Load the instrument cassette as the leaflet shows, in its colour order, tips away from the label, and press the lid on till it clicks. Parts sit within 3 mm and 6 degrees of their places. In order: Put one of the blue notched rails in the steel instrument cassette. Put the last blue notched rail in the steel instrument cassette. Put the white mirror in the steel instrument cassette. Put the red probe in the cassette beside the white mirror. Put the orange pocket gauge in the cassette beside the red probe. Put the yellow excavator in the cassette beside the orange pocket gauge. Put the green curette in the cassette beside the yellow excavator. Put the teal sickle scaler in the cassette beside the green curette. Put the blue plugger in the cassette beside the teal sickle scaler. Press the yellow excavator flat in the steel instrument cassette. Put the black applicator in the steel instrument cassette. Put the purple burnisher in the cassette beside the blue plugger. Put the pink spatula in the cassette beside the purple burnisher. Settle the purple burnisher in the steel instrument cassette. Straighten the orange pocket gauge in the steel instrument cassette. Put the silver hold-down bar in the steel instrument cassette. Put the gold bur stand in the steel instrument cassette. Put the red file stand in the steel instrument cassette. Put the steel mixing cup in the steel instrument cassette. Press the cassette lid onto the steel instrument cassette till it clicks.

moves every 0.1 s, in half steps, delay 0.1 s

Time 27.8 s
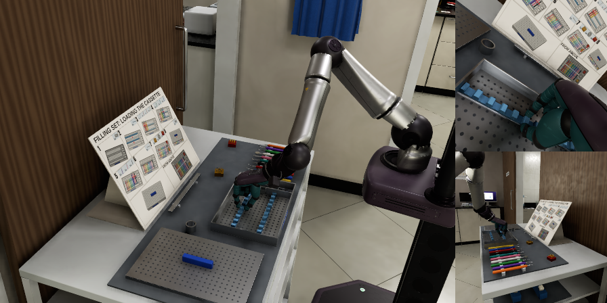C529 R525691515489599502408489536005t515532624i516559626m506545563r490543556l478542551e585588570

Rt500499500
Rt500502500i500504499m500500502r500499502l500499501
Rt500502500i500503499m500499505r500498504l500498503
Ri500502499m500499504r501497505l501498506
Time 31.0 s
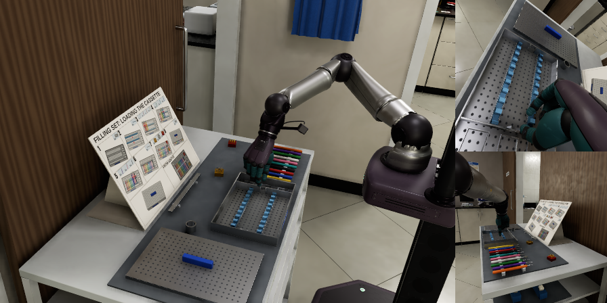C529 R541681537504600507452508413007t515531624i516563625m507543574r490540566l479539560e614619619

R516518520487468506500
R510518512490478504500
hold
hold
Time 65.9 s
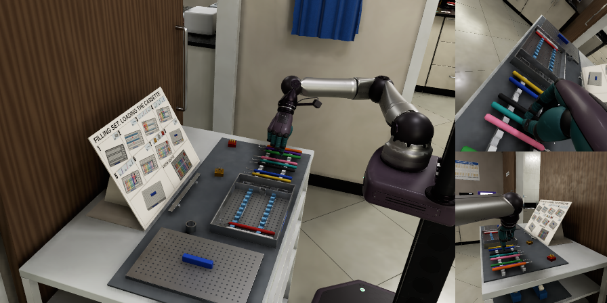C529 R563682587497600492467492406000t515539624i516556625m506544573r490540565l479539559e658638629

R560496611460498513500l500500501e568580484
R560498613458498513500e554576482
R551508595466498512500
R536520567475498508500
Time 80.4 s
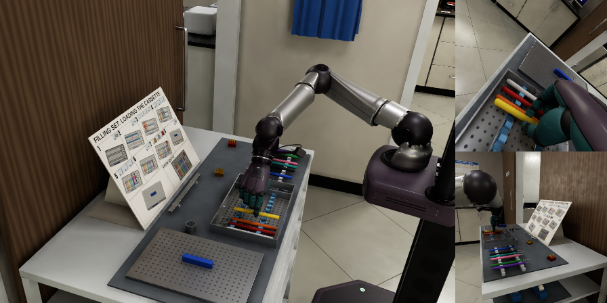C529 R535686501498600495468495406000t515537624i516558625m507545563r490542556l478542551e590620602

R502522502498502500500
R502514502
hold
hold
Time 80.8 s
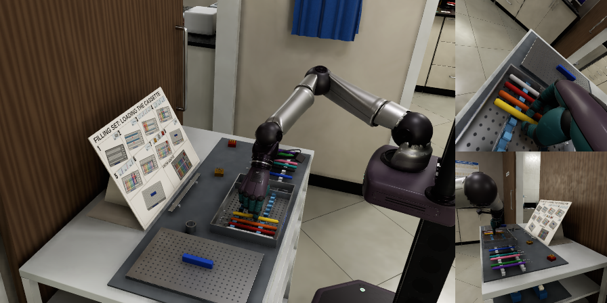C529 R535690501498600494467494406000t515537624i516558625m507545563r490542556l478542551e590621603

hold
R504498501t501507498i501493498r500501500
Rt500503499i500498499
R504498501502500500500t500499500i500501500r500499500
R505494503t500498500i500501500r500499500
R505478503t500499500
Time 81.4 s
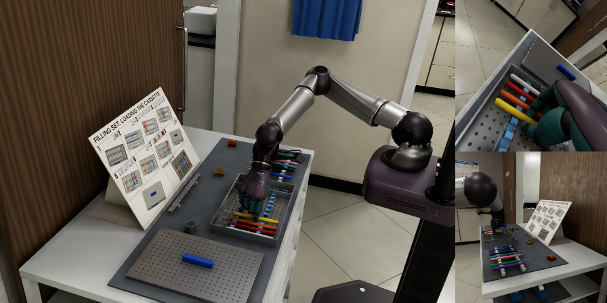C529 R535690501498600495467495406002t515535624i516559625m507545563r490542556l478542551e590621603

R508460511e514490512
R517454538t500499500m500500501e536492532
R528460570i499501500m500501503r500499502l500498504e560500552
R540476601t500498500m500499506r500499506l500499503e583506567
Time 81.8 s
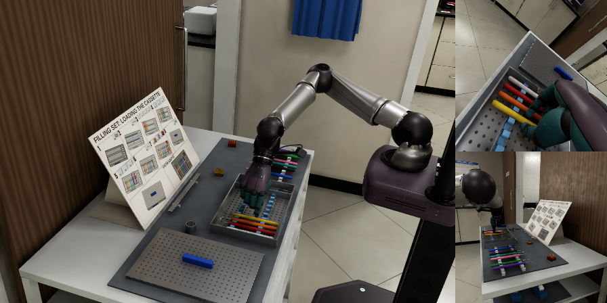C529 R536685504498600495467495406003t515534624i516559625m507545564r490542556l478542551e595619607

R547488616502500500500i499502500m500497506r500499505l500498506e596514571
R550496621i500501500m499499506e603516567
R550498623502500498500m499500505r500500502l501499504e606520561
R550498623502500498500r500500502e609522554
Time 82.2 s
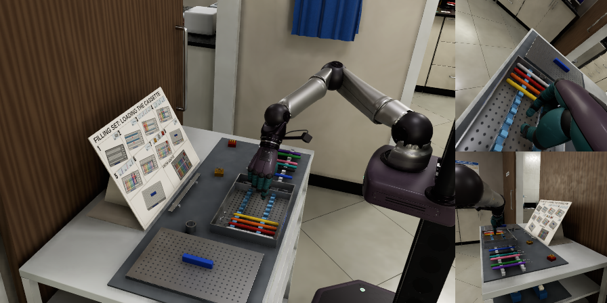C529 R543682524498600496466495406005t515533624i516561625m506543571r490540562l478539557e612621619

R550500623m500500502r500500502e612524547
R548498624504500499500m500500501r500500502l500500501e610524540
R548498624m500500501r500500502e609522532
R548498622e601524523
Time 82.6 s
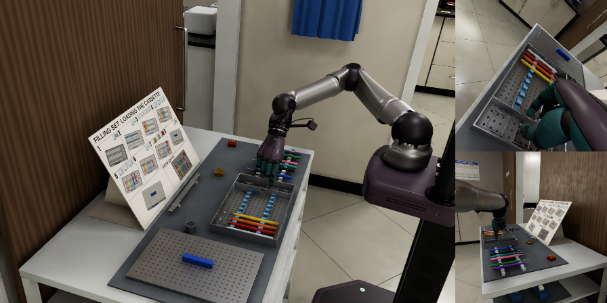C529 R551682545498600497466497406005t515533624i516561625m506544574r490540565l479539559e632626627

R550500621502500498500e600522517
R550500623e595518510
R548500624504500497500e592516506
R548498624e579514500
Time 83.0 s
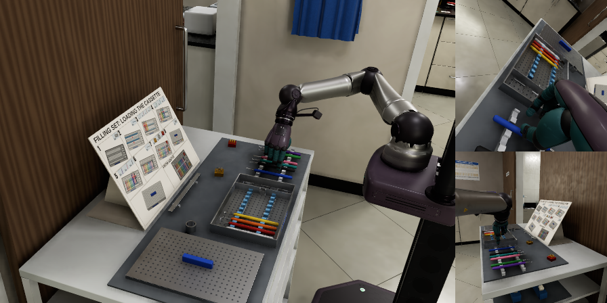C529 R560682566499600498466497406005t515533624i516561625m506544574r490540566l479539560e649629629

R548498622e573510497
R547500620e564510495
R544502612504500499500e556510494
R536512589
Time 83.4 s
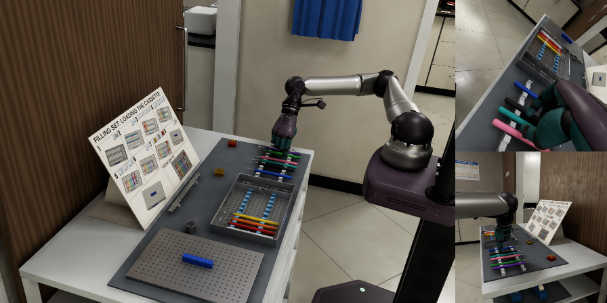C529 R567682588499600499466499406005t515533624i516561625m506544574r490540566l479539560e662632629

R525520563
R516520532
R506510513
hold
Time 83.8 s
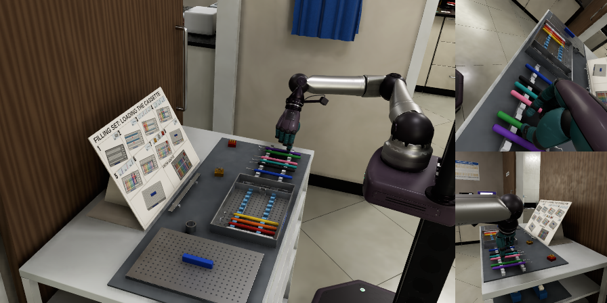C529 R571685598500600500466500406005t515533624i516561625m506544574r490540566l479539560e665633628

hold
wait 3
R501498494
hold
hold
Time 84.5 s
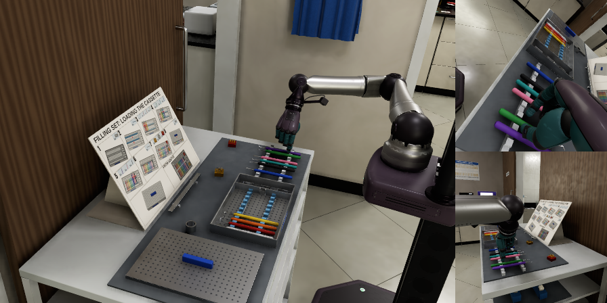C529 R571685598500600500466500406005t515533624i516561625m506544574r490540566l479539560e665633628

hold
hold
R492506501
R483512505
R475520506
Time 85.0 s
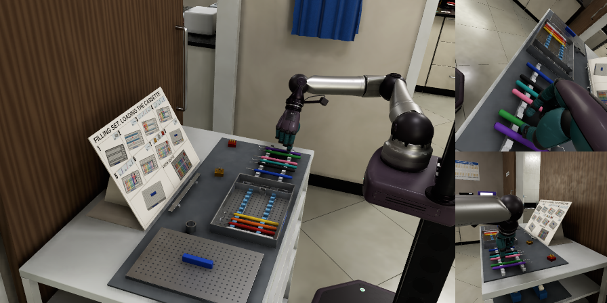C529 R571686598500600500466500406005t515533624i516561625m506544574r490540566l479539560e664633629

R477524508500500498500
R485526505
R494522501500500500500
R500516498
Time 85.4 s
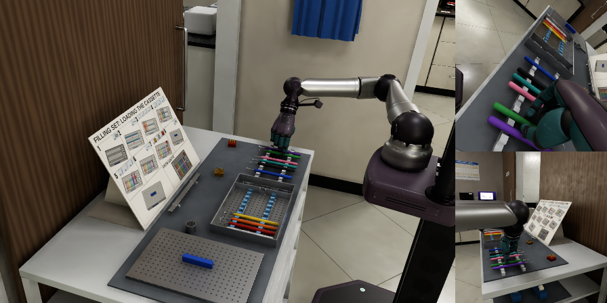C529 R567690600501600500466500406005t515533624i516561625m506544574r490540566l479539560e660635629

R502508498t500499501
Rt500498501
Rt500497501
hold
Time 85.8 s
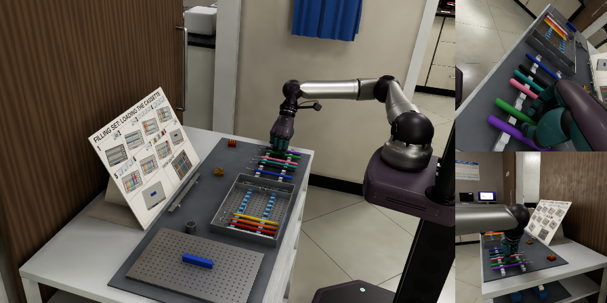C529 R567691599500600500466500406003t515534624i516561625m506544574r490540566l479539560e660636629

Rt500496501
Rt500503500i500497500
hold
Rt500504500i500496500
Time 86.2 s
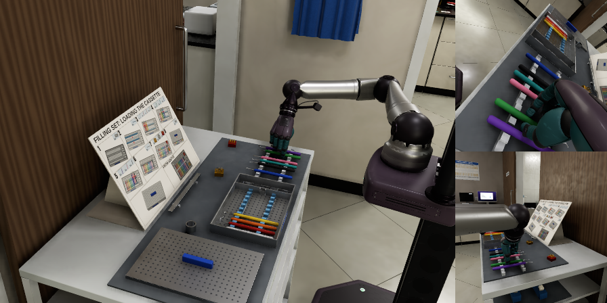C529 R567692599500600500466500406001t515536624i516560625m506544574r490540566l479539560e660636629

Rt500500499i499500500
Rt501504499i501496499m500500499l500500499
Rt501508497i502492497m500500497r500500497l501500497
Rt501511497i502489496
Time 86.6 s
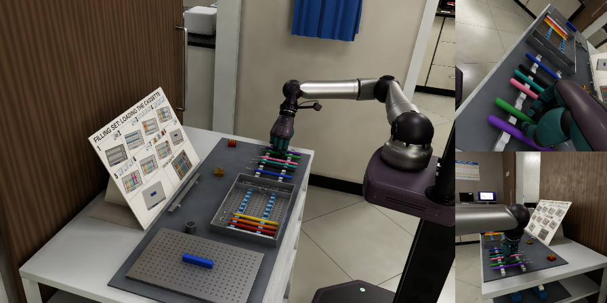C529 R567692600500600500466500406000t515537624i516559625m506544573r490540565l479539558e660636629

Rm500500497r500500497
R502486498m500500497r500500497l501500497
R500464498m500500497e500492500
R494448479m500500497r500500497
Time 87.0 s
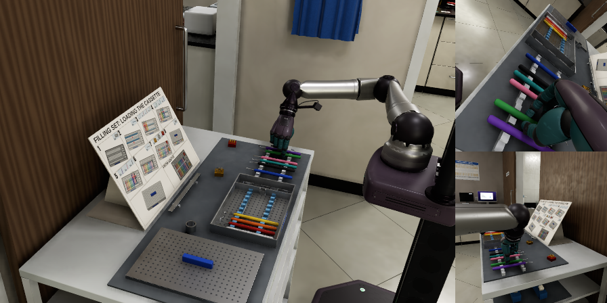C529 R567690599500600500466500406000t515537624i516558625m506544569r491540561l480539555e660635629

R482448446m500500497r499500497l500500498
R472460409498498500500
R464476385m500500497r500501498l500501498e450480503
R459488371e438492503
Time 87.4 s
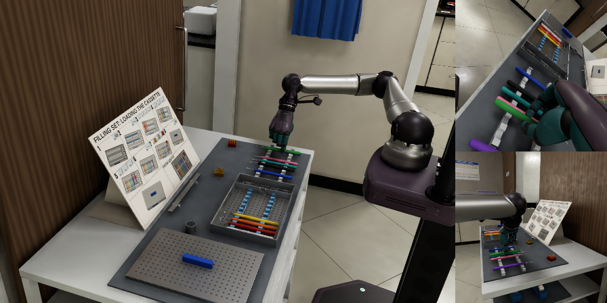C529 R563682587500600499467499406000t515537624i516558625m506544566r490540558l479539553e655631629

R458496365498500502500m500500497r500501499l500501499
R458498363496500503500
R458500363m500501498r499501499l500501499
R458498363496500503500e402484485
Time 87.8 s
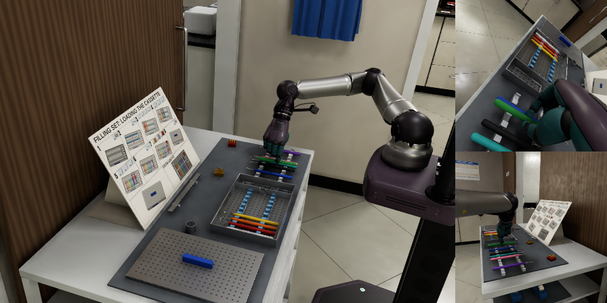C529 R555682564500600498467498406000t515537624i516558625m506544563r490541557l479541552e642628629

R458500363e397484479
R458500363496500503500r500501499l500501500e392488472
R458498363
R458498365496500503500
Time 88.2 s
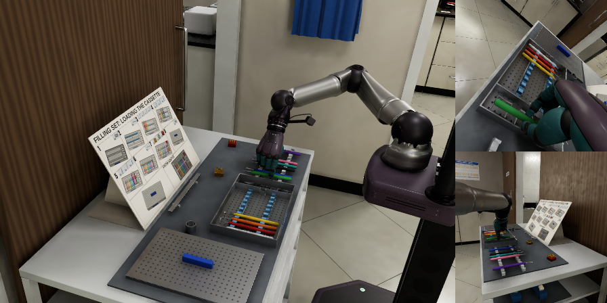C529 R548682541499600497467497406000t515537624i516558625m506545563r490542556l478542551e623625624

R458498365e385478445
R458500365496498503500
R459498367
R466504384496500503500
